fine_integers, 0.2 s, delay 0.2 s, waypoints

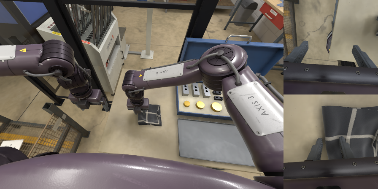R 426 57 16, 1 -9 -100, 6 -99 9, 37. L 351 255 166, 0 0 -100, 7 -100 0, 100. Base. Head 7 56. Camera 127 11 648, 56 7 -83, 12 -99 0
42637,5686,1575,30502,876,51,3738,35067,25509,16635,31398,1040,44,10032,0,0,0,1205,9692

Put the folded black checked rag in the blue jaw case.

42686,5289,1575,30531,863,-2,2326,35143,25581,16697,31394,1069,14,10032,10,20,8,1201,9693
